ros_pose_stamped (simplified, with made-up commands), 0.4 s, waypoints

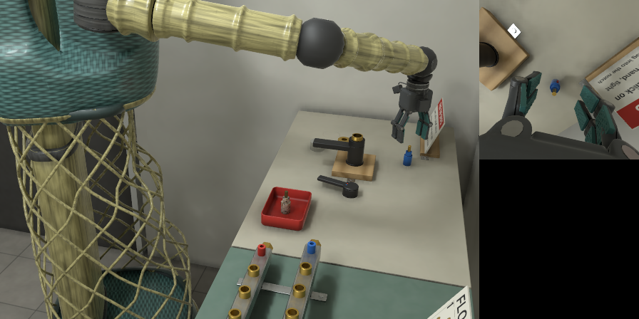R 940 -138 97, 0 -1 -100, 99 15 0, 72. Base. Camera 202 -1614 842, 12 87 -47, 99 -14 0
pose: {position: {x: 0.9404, y: -0.1384, z: 0.0971}, orientation: {x: 0.651, y: 0.759, z: -0.002, w: 0.002}}
gripper: {position: 0.0722}
base: {forward: 0.0000, left: 0.0000, turn_left: 0.000}

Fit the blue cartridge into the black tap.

pose: {position: {x: 0.9384, y: -0.1560, z: 0.0743}, orientation: {x: 0.703, y: 0.712, z: 0.000, w: -0.001}}
gripper: {position: 0.0457}
base: {forward: -0.0001, left: 0.0000, turn_left: -0.001}
